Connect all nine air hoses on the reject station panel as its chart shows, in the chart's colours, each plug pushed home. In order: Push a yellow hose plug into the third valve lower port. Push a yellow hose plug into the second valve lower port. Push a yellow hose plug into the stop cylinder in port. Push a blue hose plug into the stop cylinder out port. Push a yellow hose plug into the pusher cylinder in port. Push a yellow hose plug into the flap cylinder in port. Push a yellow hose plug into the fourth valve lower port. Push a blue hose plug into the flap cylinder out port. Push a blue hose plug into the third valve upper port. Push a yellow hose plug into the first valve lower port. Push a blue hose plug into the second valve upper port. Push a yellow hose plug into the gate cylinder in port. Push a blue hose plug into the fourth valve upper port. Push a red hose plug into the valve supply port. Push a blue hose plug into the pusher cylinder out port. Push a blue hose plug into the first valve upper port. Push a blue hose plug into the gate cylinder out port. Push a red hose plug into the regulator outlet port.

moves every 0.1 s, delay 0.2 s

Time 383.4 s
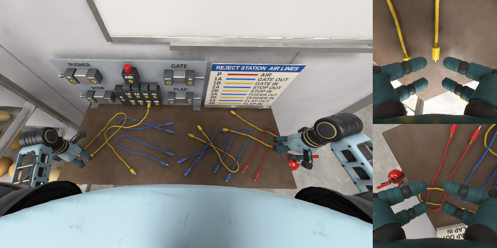C562 R599638290500600500405500531019t519482609i519518609m481518609r481482609e615587215 L384662292500600500581500442020t519518609i519482609m481482609r481519609e406605218 E501562

hold
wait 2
L506504507
L512510514500501500500
L515519519
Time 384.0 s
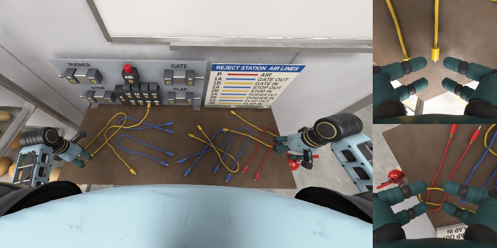C562 R599638290500600500405500531019t519482609i519518609m481518609r481482609e615587215 L385662293500600500581500442020t519518609i519482609m481482609r481519609e406605219 E501562

L515526518500502500500
L510528512
L506526506501501500500
L502517501
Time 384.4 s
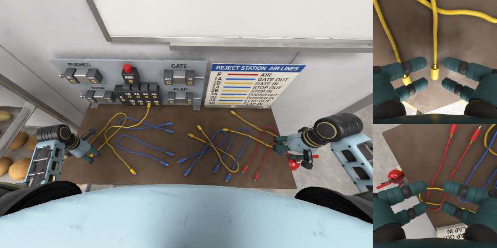C562 R599638290500600500405500531019t519482609i519518609m481518609r481482609e615587215 L390670298500600499580500440020t519518609i519482609m481482609r481519609e407608225 E501562

hold
Lt500495500i500504500m500505500r500495500
Li500504501
Li500504501r500496501
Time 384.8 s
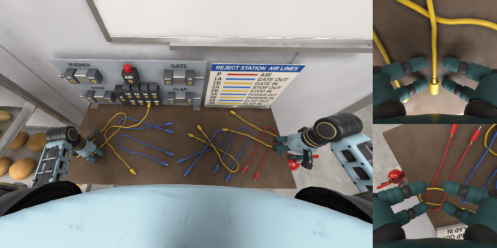C562 R599639290500600500405500531019t519482609i519518609m481518609r481482609e615587215 L390673299500600500580500440015t519515608i519484608m481484608r481516608e408609226 E501562

Lt500496501i500504501m500504501r500496501
Lt500496501i500504501m500499501r500501501
Lt500496501i500504501
Lt500496501i500504501
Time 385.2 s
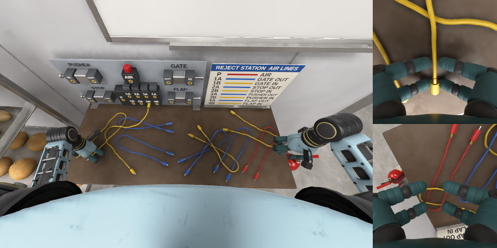C562 R599639290500600500405500531019t519482609i519518609m481518609r481482609e615587215 L390673299500600500580500440006t519510608i519488608m481487608r481513608e408609226 E501562

Lt500496501i500504501
Lt500496501i500504501
Lt500496497i500507495m500507496r500493496
Lt500491493i500514489m500515490r500485490
Lt500488488i500519482m500519484r500481484
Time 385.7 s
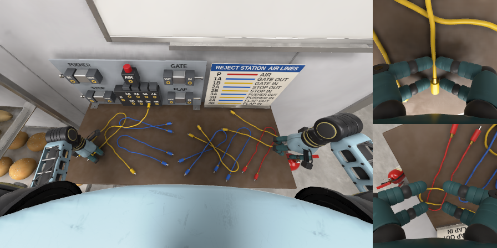C562 R599639290500600500405500531019t519482609i519518609m481518609r481482609e614587216 L390673299500600501580501440001t519508609i519490609m481486609r481514608e408609226 E501562

Lt500488490i500518484r500483486
Lm500517486r500483486
Lt500489491
hold
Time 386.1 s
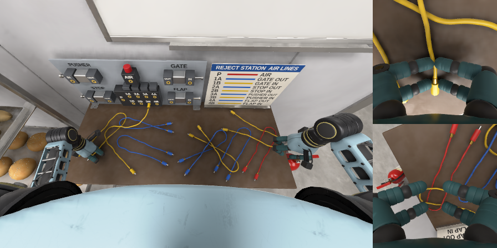C562 R599638290500600500405500531019t519482609i519518609m481518609r481482609e615587215 L390673299500600500580500440000t519507607i519491607m481489607r481512607e408609225 E501562

hold
L498493500
L499482500500502500500
L503468503501511501500
L510459505502523502500
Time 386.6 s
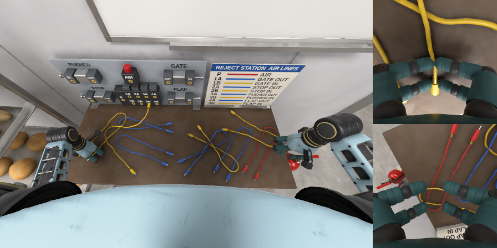C562 R599638290500600500405500531019t519482609i519518609m481518609r481482609e615587215 L390671299500600500580500440000t519507608i519491607m481489607r481512607e408608225 E501562

L520460511503535503500
L528467516504542503500
L532477520504546503500
L534484521505547502500
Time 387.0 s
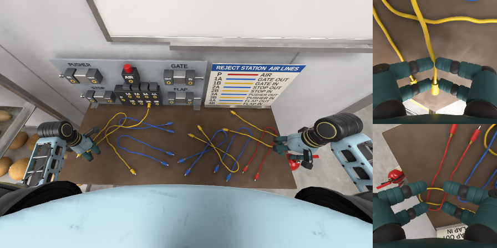C562 R599638290500600500405500531019t519482609i519518609m481518609r481482609e615587215 L394660302497600503560504420000t519507607i519491607m481489607r481512607e403604224 E501562

L533488521505548501500
L533490520506548500500
L533492519506548499500
L533492519506548498500
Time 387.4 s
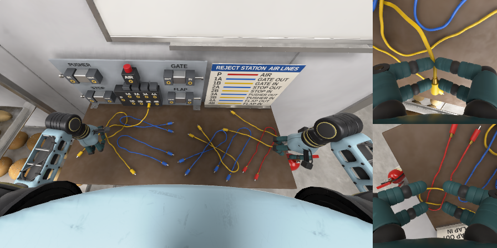C562 R599638290500600500405500531019t519482609i519518609m481518609r481482609e615587215 L407654310499599511502511401000t519507607i519491607m481489607r481512607e397601228 E501562

L532492519506548497500
L532492519506548497500
L532493520506548496500
L533494521505548495500
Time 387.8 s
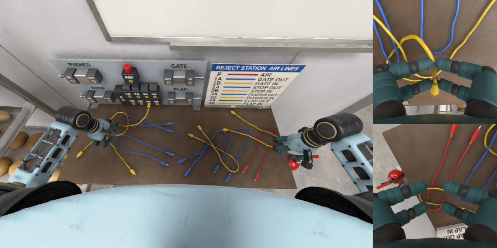C562 R599638290500600500405500531019t519482609i519518609m481518609r481482609e615587215 L419651317508598516448518416000t519507607i519491607m481489607r481512607e392597235 E501562

L532496524504548494500
L533499528503547494500
L532503533503547494500
L531507538502544494500
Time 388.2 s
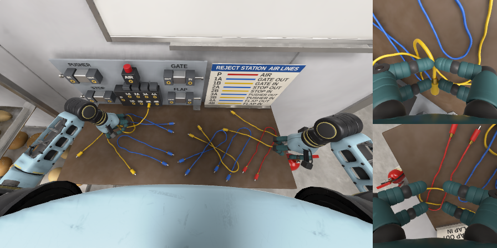C562 R599638290500600500405500531019t519482609i519518609m481518609r481482609e615587215 L430650325522597511413525458000t519507607i519491608m481489608r481512607e392597246 E501562

L526511541502534495500
L521514541501522497500
L515514535501511499500
L511512527
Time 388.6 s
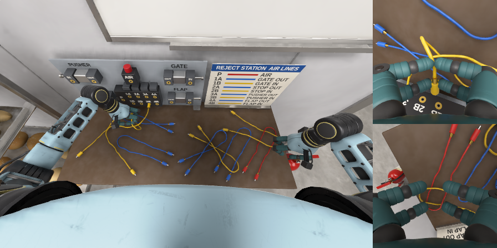C562 R599638290500600500405500531019t519482609i519518609m481518609r481482609e615587215 L439653336530595502405530496000t519507607i519491608m481489608r481512607e401599264 E501562

L506508516
hold
hold
hold
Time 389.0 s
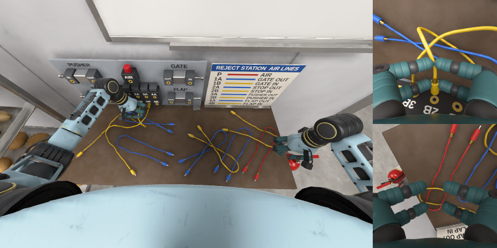C562 R599638289500600500405500531019t519482609i519518609m481518609r481482609e615587214 L443657345531595500405531503000t519507607i519491608m481489608r481512607e407600271 E501562

hold
hold
L500500503501500500500
L500500507502499499500
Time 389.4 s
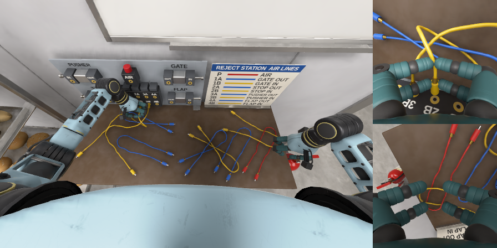C562 R599638290500600500405500531019t519482609i519518609m481518609r481482609e615587215 L443657345531595500405531502000t519507607i519491608m481489608r481512607e407600271 E501562

L500500509
L500500508
L500500507
L500500506
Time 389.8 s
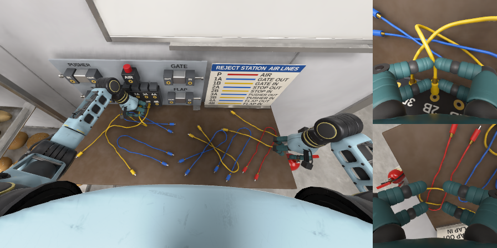C562 R599638290500600500405500531019t519482609i519518609m481518609r481482609e615587215 L443657348531595502405531502000t519507607i519491608m481489608r481512607e408600273 E501562

L500500506
L499501507
L500501509
L500501510
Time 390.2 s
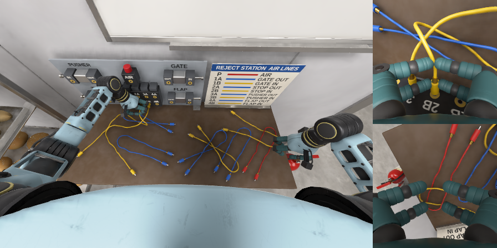C562 R599638290500600500405500531019t519482609i519518609m481518609r481482609e615587215 L443658350531595502405531502000t519507607i519491608m481489608r481512607e409599275 E501562

L500500511
L499500512
L499500512500500500500
hold
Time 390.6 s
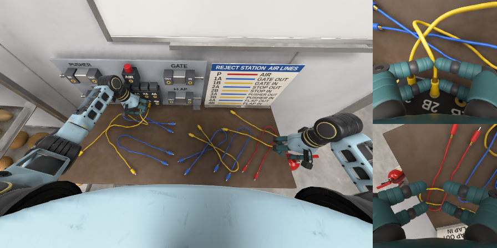C562 R599638290500600500405500531019t519482609i519518609m481518609r481482609e615587216 L443658353531595503405531502000t519507607i519491608m481489608r481512607e411599278 E501562

hold
hold
hold
L500501505
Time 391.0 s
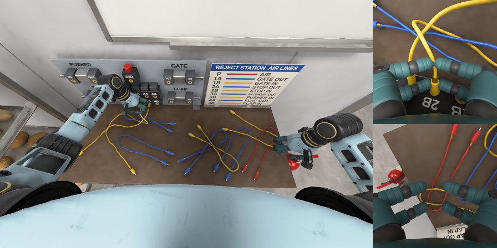C561 R599638290500600501405500531019t519482609i519518609m481518609r481482609e615587217 L443658354531595503405531503000t519507607i519491608m481489608r481512607e411599278 E501562

L500501502
L500500500
L500500498
hold
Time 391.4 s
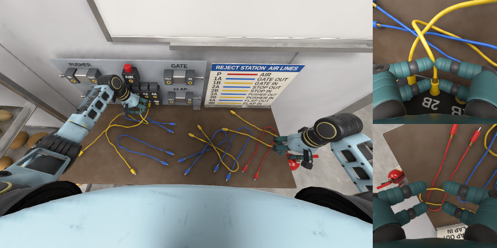C562 R599638290500600500405500531019t519482609i519518609m481518609r481482609e615587216 L443658352531595503405531502000t519507607i519491608m481489608r481512607e410599276 E501562

Li500517485m500516486r500484487
L500500499t500494495i500512490m500512491r500488491
Lt500504499i500501497m500502497r500498498
Lt500510502i500492501m500494501r500505502
Lt500511502i500490501m500493501r500506502
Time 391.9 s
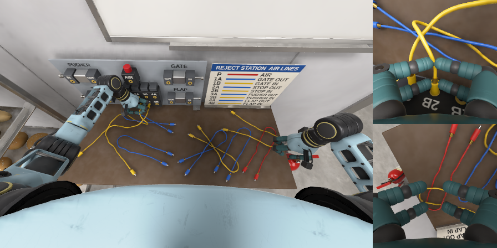C562 R599638290500600500405500531019t519482609i519518609m481518609r481482609e615587215 L443658351531595503405531502001t519508607i519491608m481488608r481512607e410599275 E501562

Lt500510502i500490502m500493502r500507502
Lt500504501i500495501m500496502r500504502
Li500499500m500499500r500501500
Lt500499500m500501500
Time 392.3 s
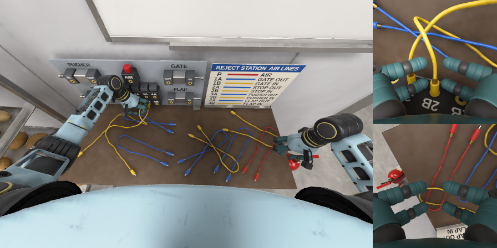C562 R599638290500600500405500531019t519482609i519518609m481518609r481482609e615587214 L443658351531595502405531502021t519519609i519481609m481481609r481519609e410599275 E501562

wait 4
L499499499
hold
hold
L496491495
L493482490
L486472477
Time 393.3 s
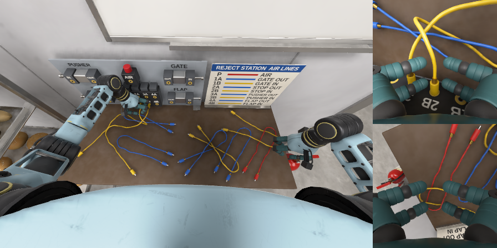C562 R599638290500600500405500531019t519482609i519518609m481518609r481482609e615587214 L442656350531595502405531502020t519518609i519482609m481482609r481518609e409599275 E501562

L481469465500498500500
L477473451499489501500e465496453
L475481443499477503500
L473489441498465504500
